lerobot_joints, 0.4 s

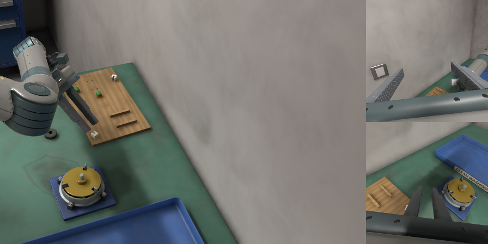R joints 72 51 -99 117 35 -111 -46, 569 -441 125, 30 -69 -65, -92 -40 0, 26. L joints 37 13 -17 138 -129 74 10, 559 -12 463, 55 -83 -7, -83 -55 6, 128. Torso joints 814. Camera 18 -1344 1222, 51 49 -71, 77 -63 12
{"right_j1.pos": 72.4, "right_j2.pos": 51.1, "right_j3.pos": -99.4, "right_j4.pos": 117.2, "right_j5.pos": 35.0, "right_j6.pos": -111.2, "right_j7.pos": -45.6, "right_grip.pos": 20, "left_j1.pos": 37.5, "left_j2.pos": 13.0, "left_j3.pos": -16.9, "left_j4.pos": 138.2, "left_j5.pos": -129.0, "left_j6.pos": 73.6, "left_j7.pos": 10.3, "left_grip.pos": 100, "t1.pos": 813.9}

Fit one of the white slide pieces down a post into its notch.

{"right_j1.pos": 78.8, "right_j2.pos": 31.5, "right_j3.pos": -106.3, "right_j4.pos": 93.7, "right_j5.pos": 55.6, "right_j6.pos": -112.7, "right_j7.pos": -28.6, "right_grip.pos": 20, "left_j1.pos": 37.2, "left_j2.pos": 13.0, "left_j3.pos": -17.0, "left_j4.pos": 138.2, "left_j5.pos": -129.0, "left_j6.pos": 73.4, "left_j7.pos": 10.1, "left_grip.pos": 100, "t1.pos": 815.6}
